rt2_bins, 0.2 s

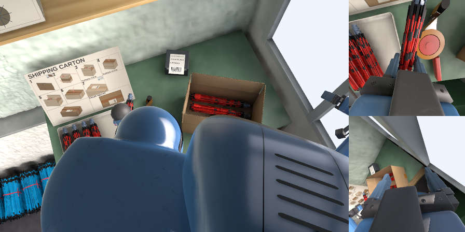R 594 -209 446, 53 34 -78, 12 -94 -33, 94. L 263 487 129, 14 10 -98, 47 -88 -2, 41. Base. Camera -58 82 1416, 32 17 -93, 47 -88 0

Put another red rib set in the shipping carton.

0 128 128 128 128 128 128 0 159 113 157 138 124 83 171 128 128 128
